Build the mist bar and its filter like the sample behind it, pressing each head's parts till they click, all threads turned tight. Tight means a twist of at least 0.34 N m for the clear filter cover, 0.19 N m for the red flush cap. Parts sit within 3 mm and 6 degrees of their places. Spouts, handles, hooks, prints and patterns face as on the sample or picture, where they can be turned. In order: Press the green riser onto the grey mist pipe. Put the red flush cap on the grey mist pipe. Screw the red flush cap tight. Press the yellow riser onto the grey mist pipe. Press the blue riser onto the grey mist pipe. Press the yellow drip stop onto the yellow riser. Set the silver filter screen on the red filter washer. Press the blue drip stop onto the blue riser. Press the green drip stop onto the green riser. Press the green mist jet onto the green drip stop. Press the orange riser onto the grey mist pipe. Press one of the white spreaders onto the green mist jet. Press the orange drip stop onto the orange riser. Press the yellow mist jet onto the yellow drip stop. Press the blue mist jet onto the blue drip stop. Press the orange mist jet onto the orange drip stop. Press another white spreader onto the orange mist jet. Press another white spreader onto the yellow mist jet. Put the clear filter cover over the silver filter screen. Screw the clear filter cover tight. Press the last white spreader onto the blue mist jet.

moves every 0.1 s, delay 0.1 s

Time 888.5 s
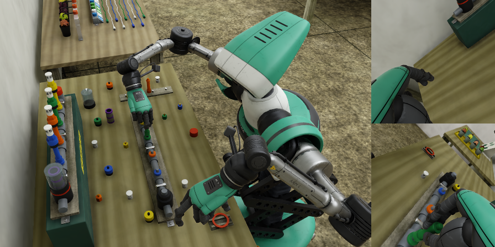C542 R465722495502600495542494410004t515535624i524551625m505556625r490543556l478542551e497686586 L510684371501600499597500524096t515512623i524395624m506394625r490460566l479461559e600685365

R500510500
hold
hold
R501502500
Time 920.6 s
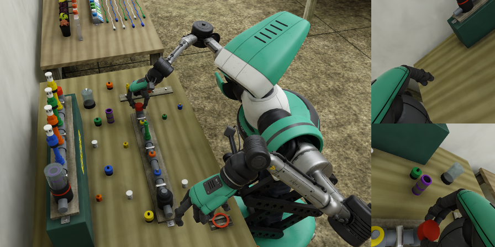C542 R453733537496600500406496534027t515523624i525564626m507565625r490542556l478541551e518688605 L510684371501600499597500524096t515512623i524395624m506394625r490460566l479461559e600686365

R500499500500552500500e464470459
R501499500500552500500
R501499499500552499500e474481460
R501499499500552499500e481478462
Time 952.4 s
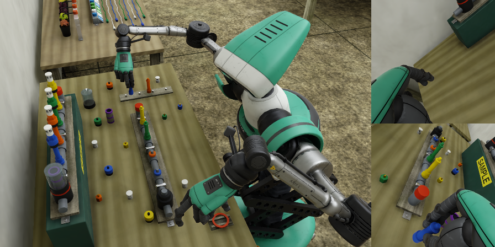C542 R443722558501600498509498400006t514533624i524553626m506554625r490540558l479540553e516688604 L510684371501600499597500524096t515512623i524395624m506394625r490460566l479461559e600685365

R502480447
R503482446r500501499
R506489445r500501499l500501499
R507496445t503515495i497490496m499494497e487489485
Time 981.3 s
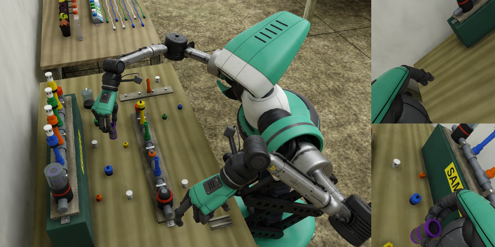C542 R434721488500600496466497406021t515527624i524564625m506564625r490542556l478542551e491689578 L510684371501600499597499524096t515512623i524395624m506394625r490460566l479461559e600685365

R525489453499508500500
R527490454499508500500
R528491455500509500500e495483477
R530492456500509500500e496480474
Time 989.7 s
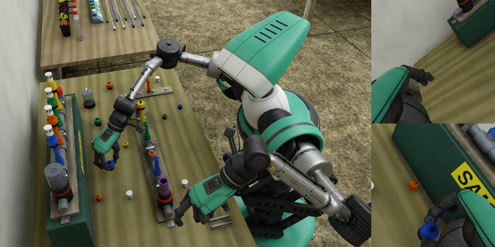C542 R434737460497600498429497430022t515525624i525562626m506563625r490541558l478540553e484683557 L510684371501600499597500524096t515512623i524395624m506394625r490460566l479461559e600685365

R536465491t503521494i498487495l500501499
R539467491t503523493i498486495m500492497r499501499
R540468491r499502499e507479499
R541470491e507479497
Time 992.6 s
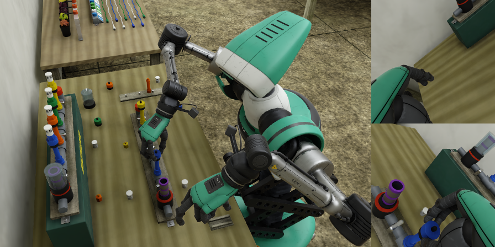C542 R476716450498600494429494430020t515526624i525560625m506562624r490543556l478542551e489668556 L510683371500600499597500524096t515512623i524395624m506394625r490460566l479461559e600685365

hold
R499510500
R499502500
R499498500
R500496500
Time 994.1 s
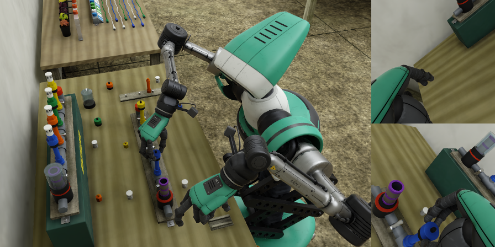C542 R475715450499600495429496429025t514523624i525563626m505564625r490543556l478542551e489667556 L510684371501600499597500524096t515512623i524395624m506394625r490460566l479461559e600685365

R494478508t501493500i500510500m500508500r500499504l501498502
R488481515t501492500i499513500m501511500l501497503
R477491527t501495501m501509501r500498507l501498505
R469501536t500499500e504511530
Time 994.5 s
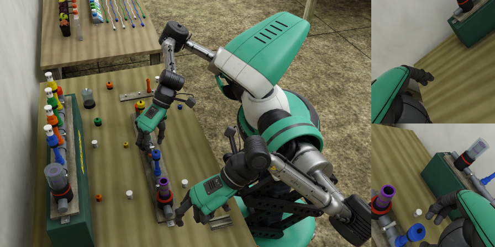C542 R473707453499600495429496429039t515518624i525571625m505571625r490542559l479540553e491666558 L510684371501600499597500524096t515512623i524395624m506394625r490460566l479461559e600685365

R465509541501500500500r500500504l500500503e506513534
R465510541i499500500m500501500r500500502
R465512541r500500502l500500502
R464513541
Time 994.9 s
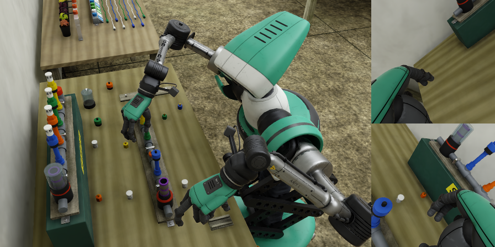C542 R459709469499600496429496429045t515517624i524577625m506576625r490541564l478539557e493672572 L510684371501600499597500524096t515512623i524395624m506394625r490460566l479461559e600685365

R465514541r500500502l501500502
R465514540501500501500r500499501e509513521
R466515540e509511518
R466516540e509513516
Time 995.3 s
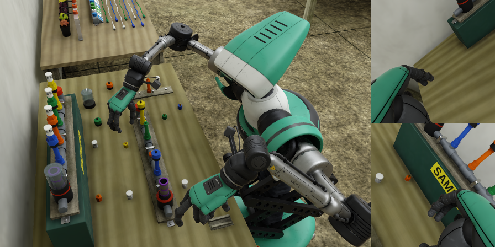C542 R445715486499600496429497429045t515517624i523576625m506577625r490541566l479539559e496679582 L510684371501600499597500524096t515512623i524395624m506394625r490460566l479461559e600685365

R466518540e506514513
R466518539e505511510
R466520539501500500500
R466521539
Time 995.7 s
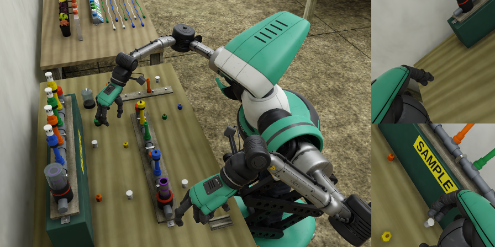C542 R431722503499600496430497429045t515517624i523576625m506577625r490540566l479539559e499685588 L510684371501600499597500524096t515512623i524395624m506394625r490460566l479461559e600685365

R468521537
R469521536501501501500
R473519532
R478516526
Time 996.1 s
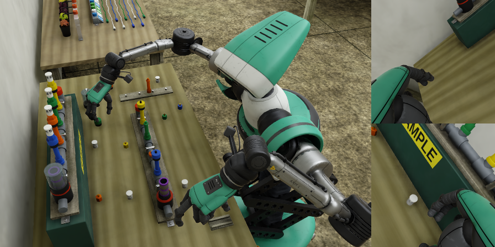C542 R417731519499600498429498429045t515517624i523576625m506577625r490540566l479539559e499690590 L510684371501600499597500524096t515512623i524395624m506394625r490460566l479461559e600685365

R484512519
R489509512
R495505506
hold
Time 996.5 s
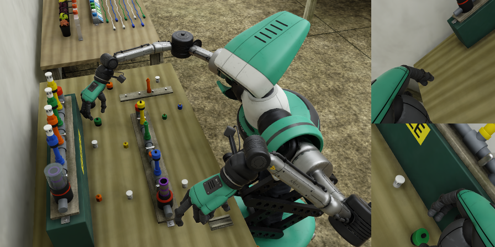C542 R410737528498600498429497429045t515517624i523576625m506577625r490540566l479539559e498692589 L510684371501600499597500524096t515512623i524395624m506394625r490460566l479461559e600685365

hold
hold
hold
R500510500t500503500i500498500m500497500e500499500
R499520500t500505500i500496500m500495500
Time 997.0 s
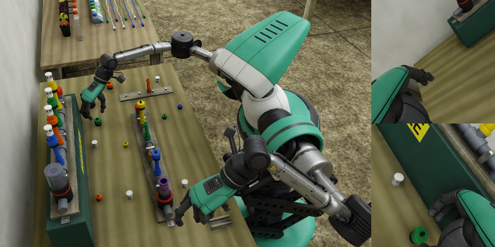C542 R410737528498600498429497430045t515517624i523576625m506577625r490540566l479539559e498693589 L510684371501600499597500524096t515512623i524395624m506394625r490460566l479461559e600685365

R499523500m500495500
R500519500t500504500i500496500m500495500
R501511500t500503500i500496500m500495500
Rt500503500i500496500m500495500
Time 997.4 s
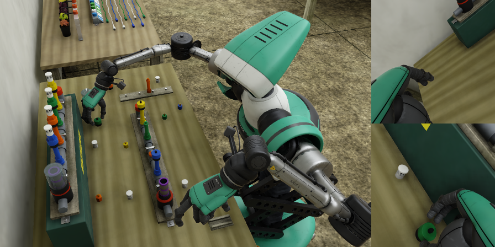C542 R409745528498600498429498429036t515521624i523572625m506572625r490540566l479539559e498694589 L510684371501600499597500524096t515512623i524395624m506394625r490460566l479461559e600685365

Rt500503500i500496500m500495500
Rt500504500i500496500m500495500
R500500500i500496500m500495500
Rt500499500i500496500m500499500
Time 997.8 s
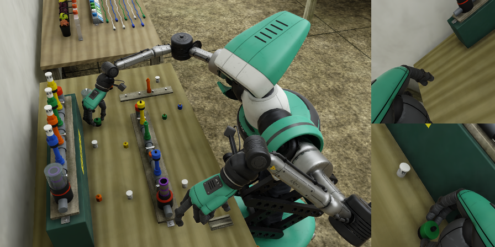C542 R409746528498600498429497430027t515524624i523567625m506566625r490540566l479539559e498695589 L510684371501600499597500524096t515512623i524395624m506394625r490460566l479461559e600685365

Ri500496500
Ri500496500m500501499
Rt500501500i500501500m500499499
Rt501509498i500498499m500495498r500500499
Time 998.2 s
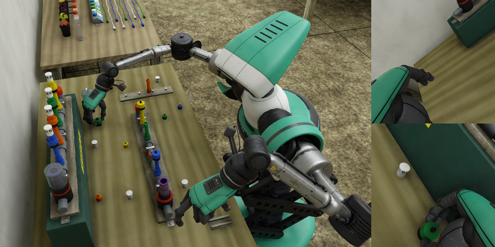C542 R409746528498600498429497430027t515523624i524563625m506565625r490540566l479539559e498695589 L510684371501600499597500524096t515512623i524395624m506394625r490460566l479461559e600685365

Rt501515497i499496498m500493498r500500497l500500497
Rt501512498m500494499l501500497
R500498500t501514497i499494499m500493498r500500497
R502491499r500500497l501501497
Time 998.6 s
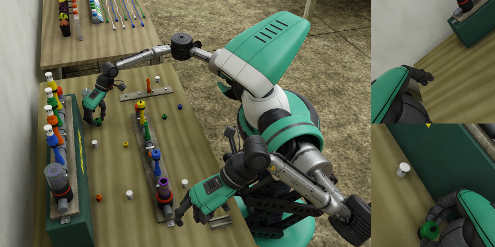C542 R409746528498600498429497430024t516525624i523564625m506564625r490540563l479539557e498695589 L510684371501600499597500524096t515512623i524395624m506394625r490460566l479461559e600685365

R504482498t500515496i499492498m500491497
R511474494t500516496r500500497
R519469489r500501497l500500498
R528468483t501517496l500500498
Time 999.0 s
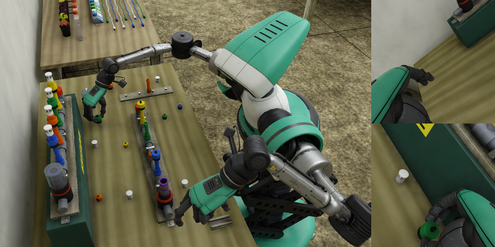C542 R411740527498600498429497430023t515525624i524563625m507564625r490540561l479540554e499693590 L510684371501600499597500524096t515512623i524395624m506394625r490460566l479461559e600685365

R534468479t502519495i499492498m499490496r500501497
R538469478500499500500t502521494i499491497m499489495l500501498e510488509
R539470477r500501498
R539471477
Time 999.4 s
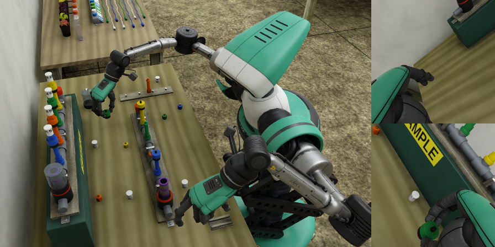C542 R427725518497600498429497429022t515526624i524563625m506563625r490541557l479540552e504688595 L510684371501600499597499524096t515512623i524395624m506394625r490460566l479461559e600685365

R539471476i498491497r500502499l500501499
R540472476
R541475475500500500500
R542480475
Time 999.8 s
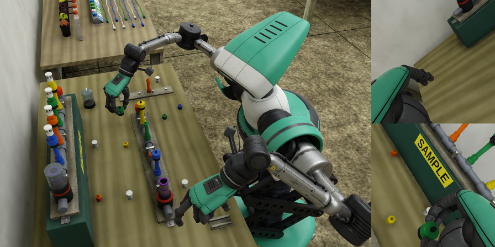C542 R441715509497600498429497429022t515526624i524563625m506563625r490542556l478541551e506685595 L510684371501600499597500524096t515512623i524395624m506394625r490460566l479461559e600685365

R541485475e499488495
R537490478e499488495
R531495481e499490496
R522502487
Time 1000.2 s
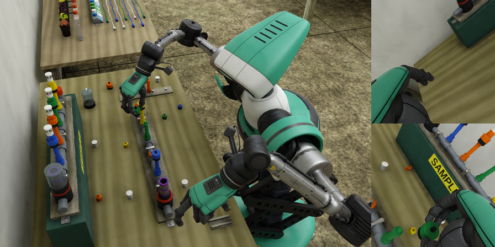C542 R457708498497600498429496429022t515526624i524563625m506563625r490543556l478542551e506681594 L510684371501600499597500524096t515512623i524395624m506394625r490460566l479461559e600685365

R513506492
R506506496
hold
hold
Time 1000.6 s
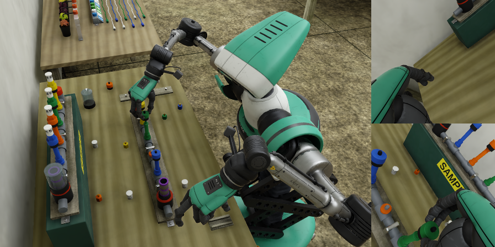C542 R464710494497600498429497429022t515526624i524563625m506563625r490543556l478542551e505680593 L510684371501600499597500524096t515512623i524395624m506394625r490460566l479461559e600685365

hold
R500503500
R500507500
R501509500
R501509500
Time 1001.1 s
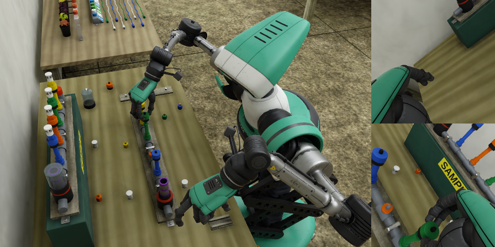C542 R464711494497600498429497429022t515526624i524563625m506563625r490543556l478542550e505680593 L510684371501600499597500524096t515512623i524395624m506394625r490460566l479461559e600685365

R500509500
R500508501
R500505501
R500502500501500500500
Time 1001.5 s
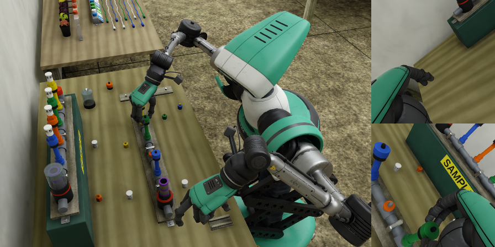C542 R464715494497600498429497429022t515526624i524563625m506563625r490543556l478542551e505681594 L510684371501600499597500524096t515512623i524395624m506394625r490460566l479461559e600685365

hold
hold
R500508500500500500500t502524493i498489497m500488495
R500513500t502527491i498488496m500486494
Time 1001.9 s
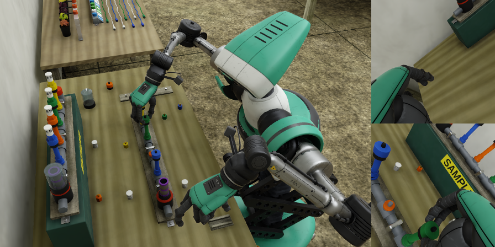C542 R464715494497600499429497429022t515526624i524563625m506563625r490543556l478542550e505681593 L510684371501600499597500524096t515512623i524395624m506394625r490460566l479461559e600685365

R500517501
R500520501t503528490m499487495
R499520501
hold
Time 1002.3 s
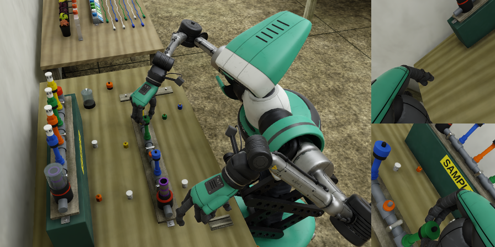C542 R464716494495600498429495429022t515526624i523562625m507563624r490543556l478542551e505682594 L510683371500600499597500524096t515512623i524395624m506394625r490460566l479461559e600685365

hold
R499510500
R499502500
R499498500
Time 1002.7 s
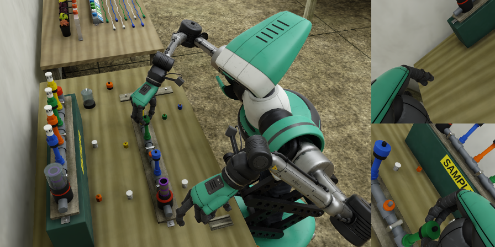C542 R464716494496600498429496429021t515526623i524562625m506563624r490543556l478542550e505682594 L510684371500600499597500524096t515512623i524395624m506394625r490460566l479461559e600685365

R500496500
R500496500
R500496500
hold
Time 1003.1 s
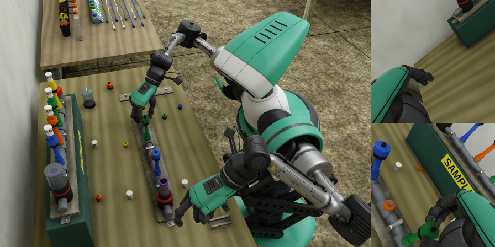C542 R464715494497600499429497429022t515526624i524562625m506563625r490543556l478542551e504682593 L510684371501600499597500524096t515512623i524395624m506394625r490460566l479461559e600685365

hold
R500498500t501514496i499494498m500493497
R500499500t500501500i500499500m500499500
Rt500499500i500501500m500501500
R500496500t500499500i500502500m500502500
R501489500t500499500i500502500m500502500
R501481502t500498500i500503500m500503500e502493500
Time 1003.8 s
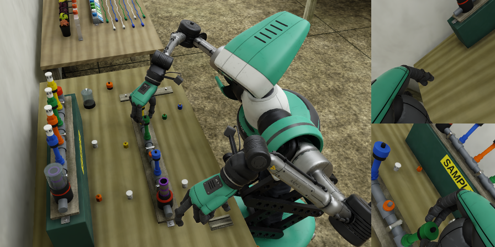C542 R464715494497600498429497429026t515523624i524564625m506565626r490543556l478542550e505682593 L510684371501600499597500524096t515512623i524395624m506394625r490460566l479461559e600685365

R504477510500498500500t500493500i500508500m500509500r500500503l500499503e508494506
R508479521500495500500t500496500i500508500r500499504
R512488535500491500500r500498507l501498506
R515500546500489499500i500503500m501502500l500499503
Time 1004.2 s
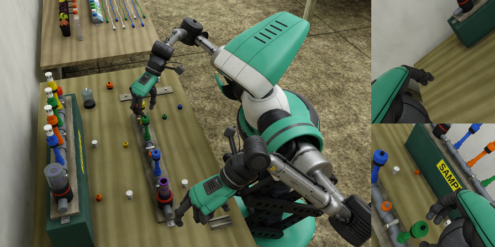C542 R465706498497600498432496427038t515519624i524571625m506572626r490542558l478541553e508680596 L510684370501600499597500524096t515512623i524395624m506394625r490460566l479461559e600685365

R516510550500488499500t500501500r499500504
R516519548500489499500r500500502l500500502
R514531540500490499500r500500502
R511541533501492499500
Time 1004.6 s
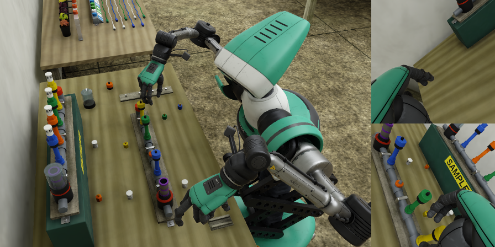C542 R472709517497600497444496417040t515519624i524574625m507574625r490541564l478540556e524691608 L510684371501600499597500524096t515512623i524395624m506394625r490460566l479461559e600685365

R509546528501493500500l500500502
R508546525500494500500r500499501e537519509
R508541522500495499500e532516506
R507535519501496499500l501500501e524513503 Le500500500
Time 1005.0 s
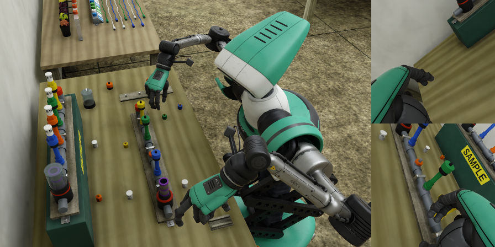C542 R477729531498600497454496411040t515519624i524574625m507574625r490540565l478539559e544702615 L510684371501600499597500524096t515512623i524395624m506394625r490460566l479461559e600685365

R504525514501497500500
R503516509500498500500
R502509504
hold
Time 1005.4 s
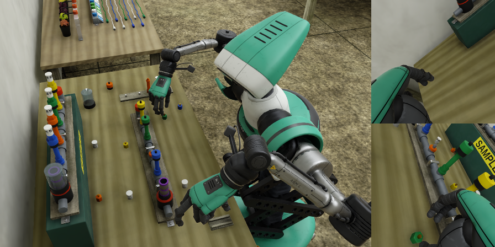C542 R479738536499600497458497409040t515519624i524574625m507574625r490540566l479539559e549704615 L510684371501600499597500524096t515512623i524395624m506394625r490460566l479461559e600685365

R500500500
hold
R500501500t500503500i500498500m500497500
R500508500t500505500i500495500m500495500
